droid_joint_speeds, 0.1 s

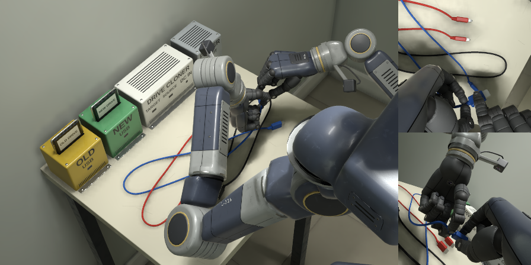R joints -65 8 60 109 50 -68 -53, 446 24 117, 28 50 -82, 46 69 57, 0, tips 15 39 124, 16 57 125, 6 45 62, -10 43 56, -22 42 51. L joints 41 46 -69 100 66 -94 118, 423 35 107, -20 -86 -48, -25 -42 87, 0, tips 18 -37 106, 19 -53 108, 6 -44 66, -10 -40 58, -21 -41 53. Torso joints 569. Base. Camera -226 610 1112, 53 -32 -78, -59 -80 -7

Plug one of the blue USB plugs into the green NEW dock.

[0.00, 0.00, 0.00, 0.00, 0.00, 0.00, 0.00, 1.00, -0.006, -0.066, 0.020, -0.010, 0.071, 0.025, 0.000, 0.000, 0.000, 0.000, 0.000, 0.000, 0.000, 0.000, 0.000, 0.00, 0.00, 0.00, 0.00, 0.00, 0.00, 0.00, 1.00, 0.000, 0.000, 0.000, 0.000, 0.000, 0.000, 0.000, 0.000, 0.000, -0.005, -0.008, -0.015, -0.001, -0.004, -0.011, 0.000, 0.000, 0.000, 0.00]
